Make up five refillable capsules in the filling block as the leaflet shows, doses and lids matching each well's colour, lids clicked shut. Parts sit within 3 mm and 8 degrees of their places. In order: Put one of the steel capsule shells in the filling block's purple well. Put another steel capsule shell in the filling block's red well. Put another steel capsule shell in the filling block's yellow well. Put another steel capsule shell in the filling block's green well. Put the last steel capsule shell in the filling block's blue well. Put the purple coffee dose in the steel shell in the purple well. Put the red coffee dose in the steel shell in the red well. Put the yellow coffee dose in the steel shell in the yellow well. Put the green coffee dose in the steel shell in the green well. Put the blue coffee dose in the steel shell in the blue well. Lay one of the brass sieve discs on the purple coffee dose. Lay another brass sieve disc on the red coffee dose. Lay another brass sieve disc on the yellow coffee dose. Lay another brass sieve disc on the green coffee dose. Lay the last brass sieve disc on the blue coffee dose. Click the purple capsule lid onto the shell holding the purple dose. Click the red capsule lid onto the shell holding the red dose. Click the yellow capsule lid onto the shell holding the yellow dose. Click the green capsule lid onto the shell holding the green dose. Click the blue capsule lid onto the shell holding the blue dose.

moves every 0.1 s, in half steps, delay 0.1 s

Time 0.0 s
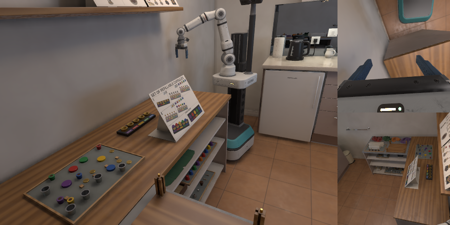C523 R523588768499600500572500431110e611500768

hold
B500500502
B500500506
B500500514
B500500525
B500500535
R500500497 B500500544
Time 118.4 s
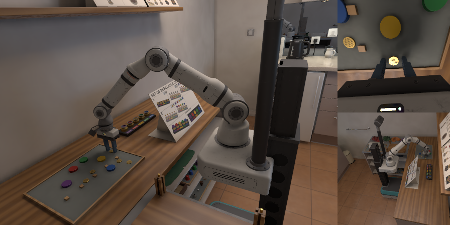C523 R412653487499600500411500546038e486538480

R500500500500500500482
hold
hold
hold
hold
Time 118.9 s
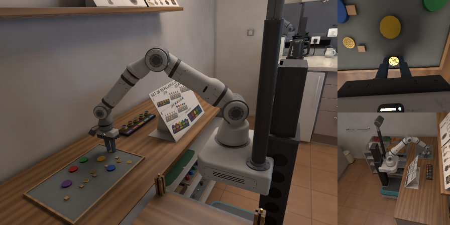C523 R412653487500600500411500546025e486538480

hold
R502494499500500500495
R502486499
R500476500
R500468500
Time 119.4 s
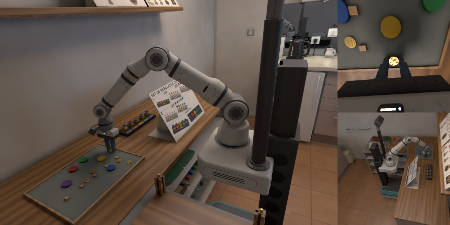C523 R412652487499600500411500546024e486537480

R499458503500496500500
R500448504500488500500
R504444512500478500500
R504444521500468500500
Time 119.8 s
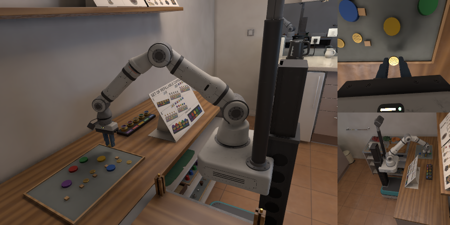C523 R412643487499600500409500541024e489533480

R506452535500462500500
R506460548500460500500
R508474556500460500500
R508484561500460500500
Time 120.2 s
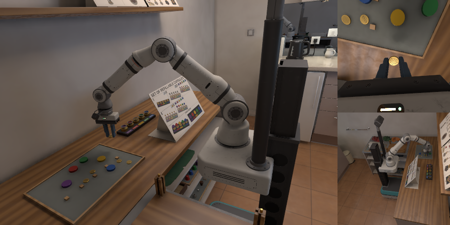C523 R413634495499600500401499516024e493529483

R509494563502458499500
R508498565502460499500
R508500565500460500500
R509500567500460500500
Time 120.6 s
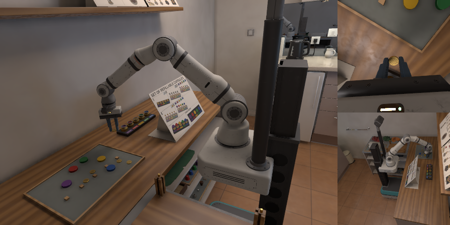C523 R415633507500600500401500488024e494529488

R511500566500460500500
R510500564500460500500
R509500563500460500500
R510502564500458500500
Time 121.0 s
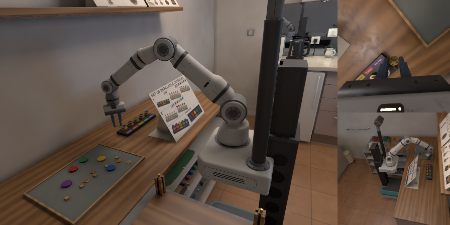C523 R417633520500600500408499461024e495530495

R508504561500458500500
R509506558500460500500
R505506551502460499500
R505508542502460499500
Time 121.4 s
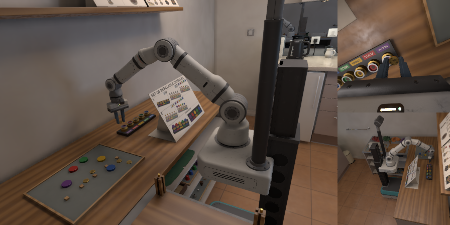C523 R419634533500600499423499436024e495532501

R505510531500464500500
R504512521501472502500
R504510512501482502500
R502506504
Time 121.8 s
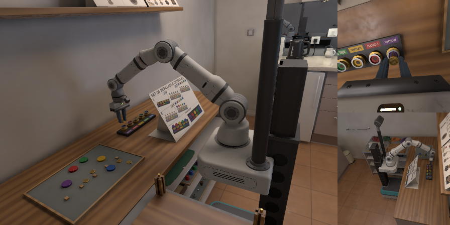C523 R419635538500600500438500421024e495534504

R501500502500498500500
hold
R500500500
hold
R499510498
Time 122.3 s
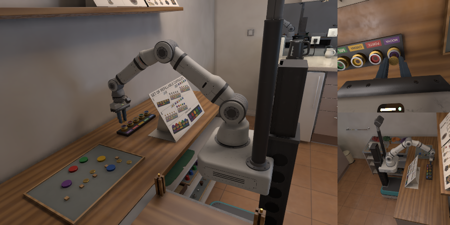C523 R420636539500600500441500419024e495534505

R499520498
R499526498
R500524500
R500518500
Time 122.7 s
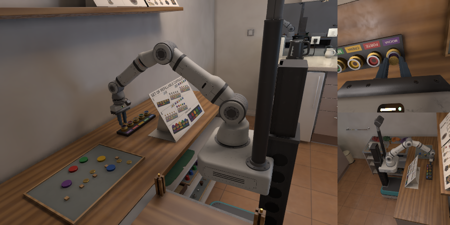C523 R419640539500600500441500419024e494536505

R502514499
R502510499
R502506499500500500510
R500502500500500500506
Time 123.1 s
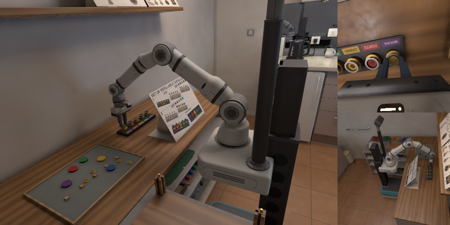C523 R419643538500600500441500419024e493537505

hold
hold
R500496500
R500482500
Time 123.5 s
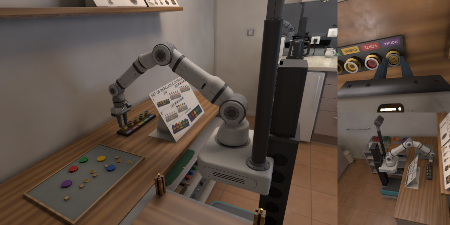C523 R419643538500600500441500419030e493537505

R502468495
R504468469
R506480441500500500509
R508492413
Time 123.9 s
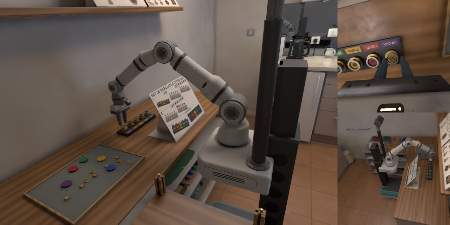C523 R420638535500600500441500419030e494534504

R510496399
R512498391
R511498389
R511498389
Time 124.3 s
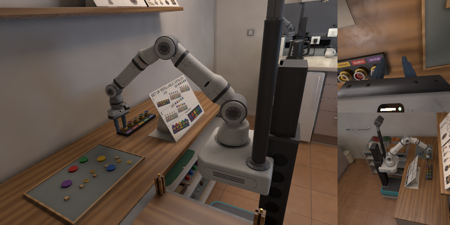C523 R422638515500600501441500419039e496529494

R511498389
R511498389
R512500391
R512502391
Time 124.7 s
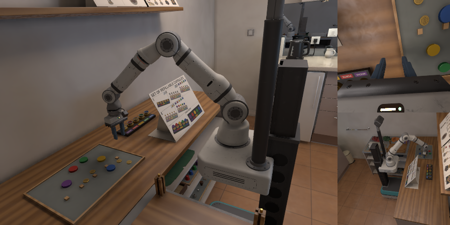C523 R424637493500600501441500419039e498524483

R510504392
R511508398
R511514410499502498500
R507520434
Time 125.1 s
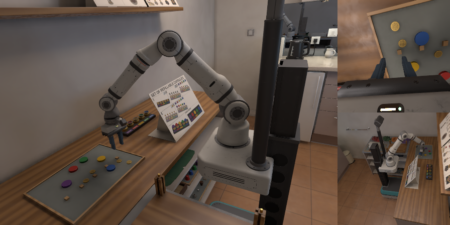C523 R426639472500600500441500419039e499522473

R502524459
R502518481498500501500
R502508495
hold
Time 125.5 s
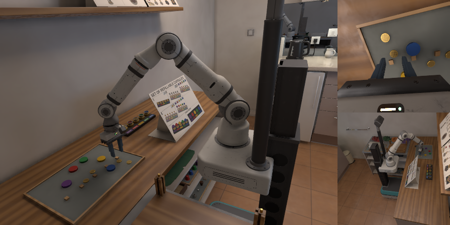C523 R427643464500600500440500420039e498524468

hold
hold
R500520500
R502540499
R502550499
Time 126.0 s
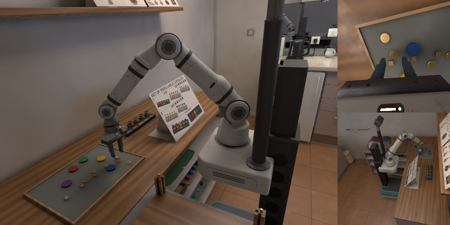C523 R427645464500600500440500420039e497524468

R500540500
R500528500
R500520500
hold
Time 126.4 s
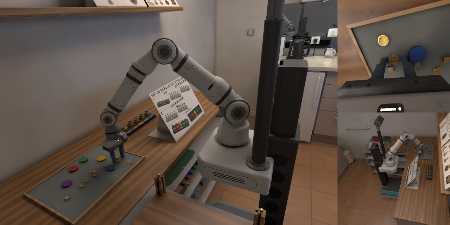C523 R427653464500600500440500420039e493528468

hold
hold
R500500500500500500482
hold
hold
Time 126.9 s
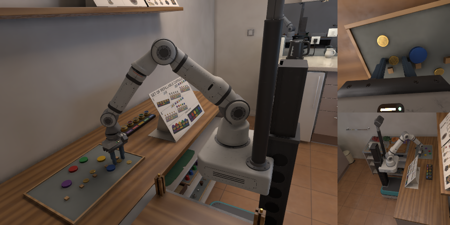C523 R427653464500600500440500420039e493529468

hold
R500500500500500500494
hold
R500488500
R502468499
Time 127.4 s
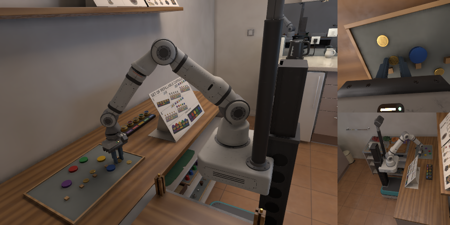C523 R427653464500600500440500420024e493529468

R500440504
R500416513
R499412538
R502428571
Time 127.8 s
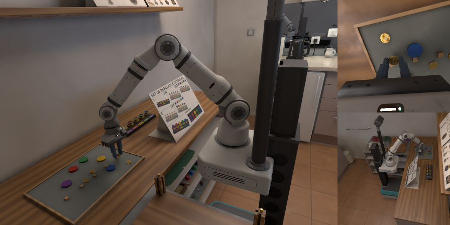C523 R427643465500600500440500420024e498524469

R500454598
R499478614
R499494619500498500500
R500500621
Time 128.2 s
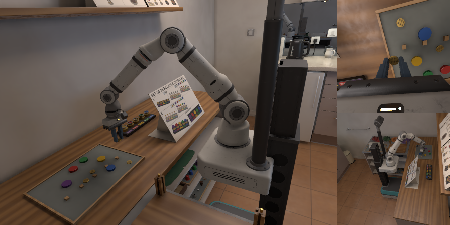C523 R427632482500600499440499420024e502520477

R499500619
R499500619
R499502619
R500500621
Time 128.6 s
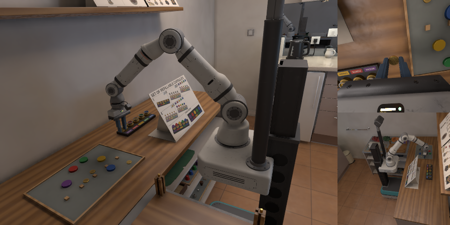C523 R427632506500600499441499419024e502522488

R500500621503498501500
R499502619
R499504614
R499506610500500500500
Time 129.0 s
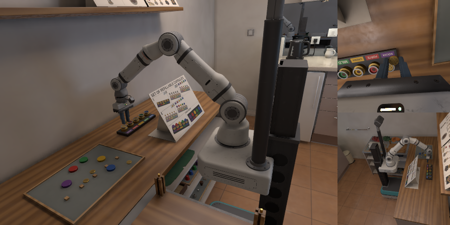C523 R427633530500600500442500419024e501526500

R499512592
R500518567
R501518538
R501508515
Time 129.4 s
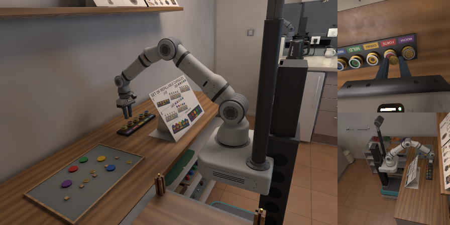C523 R427634548500600499442499419024e499533510

hold
hold
hold
R500510500
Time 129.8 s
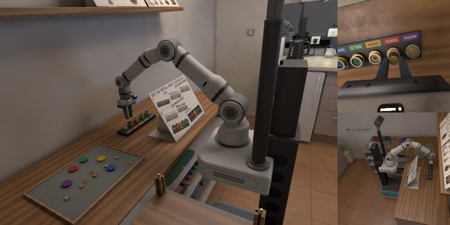C523 R427636551500600500442500419024e498534511

R498522501
R500528500
R500526500
R500518500
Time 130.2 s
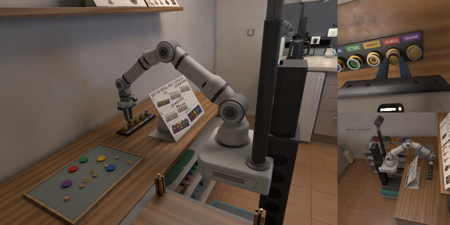C523 R427640551500600500442500419024e497535511

R500514500
R500508500
R502506499500498500510
R500502500500498500506
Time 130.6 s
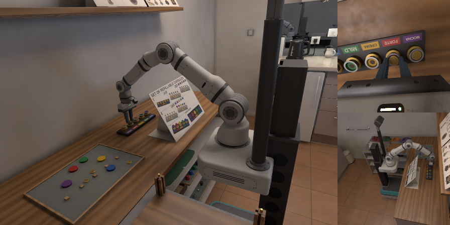C523 R426643551500600500442500419024e496537512

R500502500500500500500
hold
R502496499
R501482497
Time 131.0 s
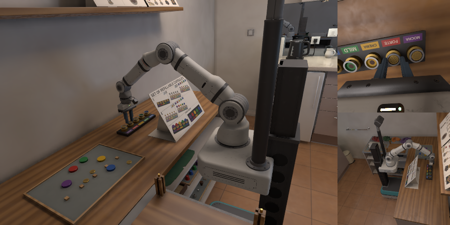C523 R426643551500600500442500418030e496537512

R503468492
R505468466
R510480435500500500509
R513490406
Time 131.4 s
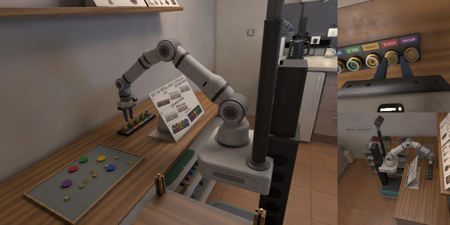C523 R427638547499600500442500418030e498534510

R515496392
R519498385
R518498384
R518498384
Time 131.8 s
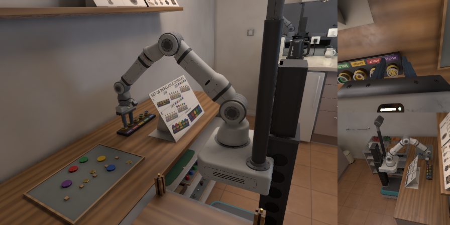C523 R430638526499600500442500418039e501526499

R518498384
R518500384499498498500
R517500386
R519500385
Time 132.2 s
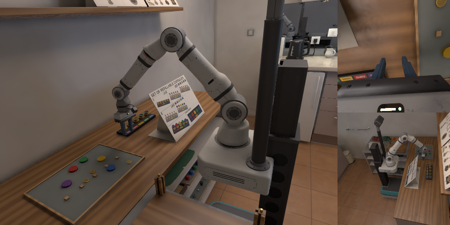C523 R434638502500600500443500418039e504520488

R519498385
R518500384
R516502385
R515508392
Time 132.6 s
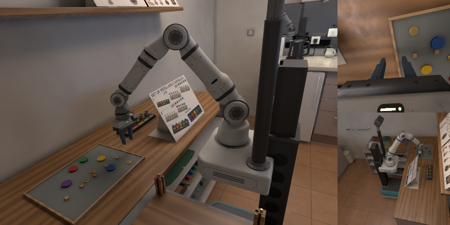C523 R437638479500600500443500418039e506517477

R514514403
R511522429
R509526455
R503518479
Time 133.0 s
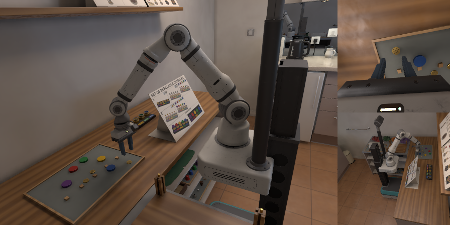C523 R440641462500600500443500418039e506517468

hold
hold
hold
R499520503
R499540503
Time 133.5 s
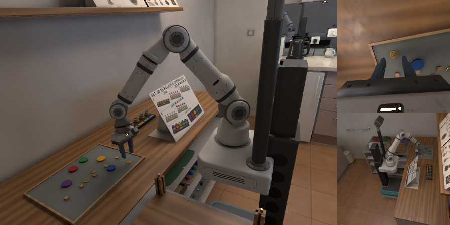C523 R440643460500600500443500418039e505518467

R500548500
R500540500
R500528500501498502500
R500520500
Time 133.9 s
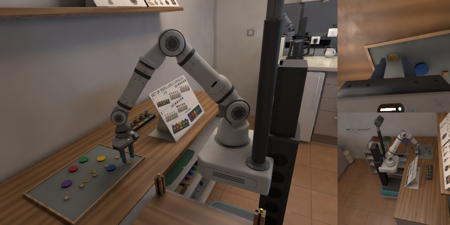C523 R440650460500600500443500418039e500522466

R500510500
hold
hold
R500498500500500500482
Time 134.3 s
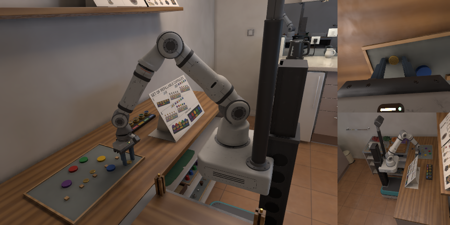C523 R440653460500600500443500418039e499523466

hold
hold
hold
hold
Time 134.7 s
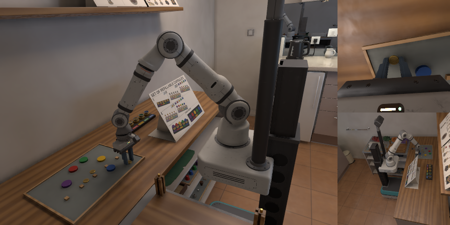C523 R440653460500600500443500418025e499523466

hold
R500498500500500500495
R500482500
R500460500
R499430507
R497416517
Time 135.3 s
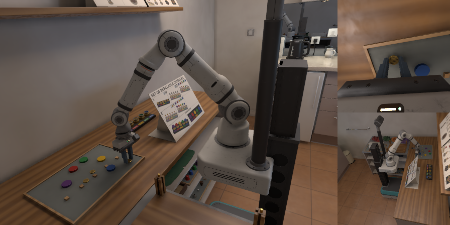C523 R440650460500600500443500418024e501521466

R491418545
R485436572
R480462598
R478484607
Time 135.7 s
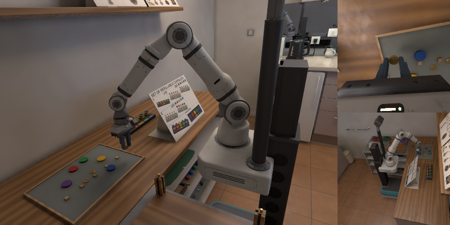C523 R438634468499600500443499418024e509515471

R478496612
R478500612
R481502613
R483500614
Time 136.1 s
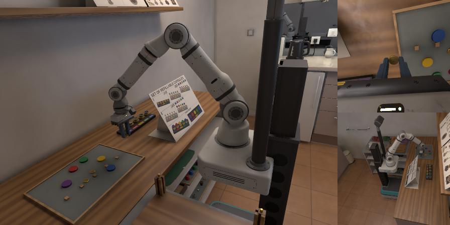C523 R434632490500600500443500418024e507517481

R488500614500502500500
R492500614
R497500614
R498500613
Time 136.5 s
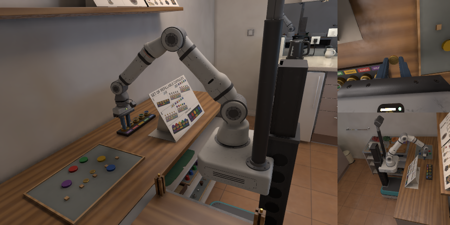C523 R431632513500600499443499418024e504521491

R503500613
R506500614
R508500614
R507502613
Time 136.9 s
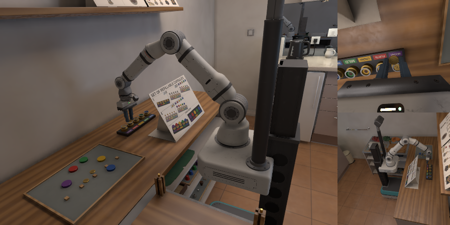C523 R431632533500600499443499418024e503525502

R508506606
R508510597
R507514572
R504518547
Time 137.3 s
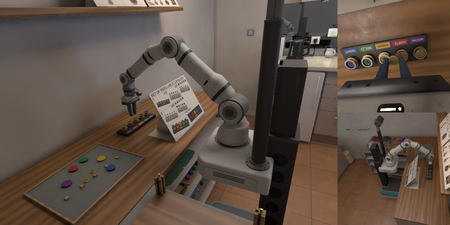C523 R433633557500600499443500418024e502531513

R502514521
hold
hold
R500498500
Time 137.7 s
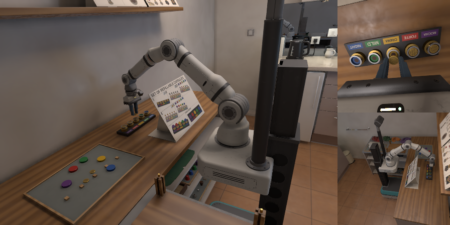C523 R434636564500600500443500418024e502534517

hold
R500506500
R502516499
R503524501
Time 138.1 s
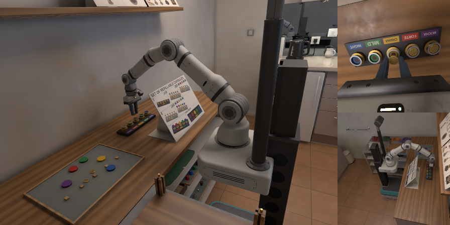C523 R434636564500600500443500418024e502535517

R501526502
R500522500
R500516500
R500512500
